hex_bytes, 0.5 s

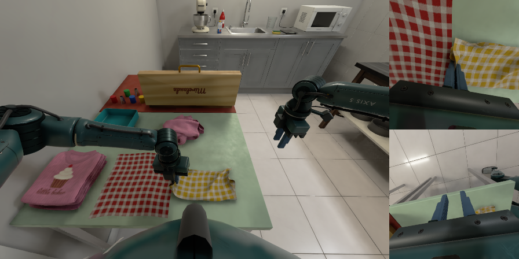R 310 407 373, 0 100 0, -1 0 -100, 28. L -72 518 281, 3 100 0, 99 -3 -13, 2. Base. Head 0 43. Camera 1348, 0 68 73, 100 0 0

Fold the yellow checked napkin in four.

800800800800800800BDE7D57446A683B80B760F73800800800800800
